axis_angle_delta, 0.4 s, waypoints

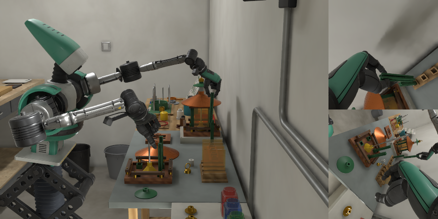R 471 -297 241, 46 6 -89, -13 99 0, 23, tips 15 21 124, 15 73 125, 7 43 74, -10 40 66, -21 39 60. L 725 259 305, 1 34 -94, -100 2 0, 4, tips 15 -32 124, 16 -58 126, 6 -44 65, -10 -41 57, -21 -40 52. Base. Camera 573 -1692 700, -4 97 -23, 100 4 -1

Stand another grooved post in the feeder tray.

right position: 0.0 0.0 0.0; gripper: 2.3; thumb: 0.0 0.0 0.0; index: 0.0 0.0 0.0; middle: 0.0 0.0 0.0; ring: 0.0 0.0 0.0; little: 0.1 0.0 -0.1
left position: -2.7 -3.5 6.0; rotation: 0.57 0.74 0.37 0.1; gripper: 0.0; thumb: 0.2 -1.0 -0.3; index: 0.1 1.0 -0.3; middle: 0.0 -0.1 -0.2; ring: -0.1 -0.2 -0.2; little: 0.0 -0.1 -0.1
base: 0.0 0.0 0.0
